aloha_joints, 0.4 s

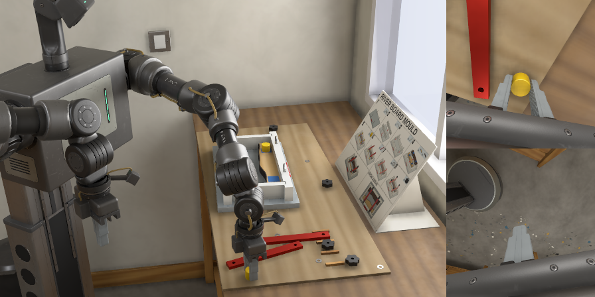R joints 131 43 -121 133 -70 21 -74, 404 -291 1136, 0 0 -100, 93 -36 0, 0. L joints 89 -12 -124 49 -63 21 22, 608 11 908, 0 0 -100, 73 -68 0, 29. Torso joints 812. Base. Camera 1200 -1096 1904, -46 77 -45, 87 50 -4
[1.560, -0.203, -2.164, 0.848, -1.100, 0.367, 0.391, 0.26, 2.294, 0.758, -2.107, 2.314, -1.219, 0.371, -1.291, 0.00, 0.812, 0.000, 0.000, 0.000]

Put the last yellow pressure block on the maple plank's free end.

[1.647, -0.018, -2.073, 1.152, -1.135, 0.269, 0.455, 0.01, 2.293, 0.753, -2.106, 2.315, -1.218, 0.370, -1.285, 0.00, 0.813, 0.000, 0.000, 0.000]
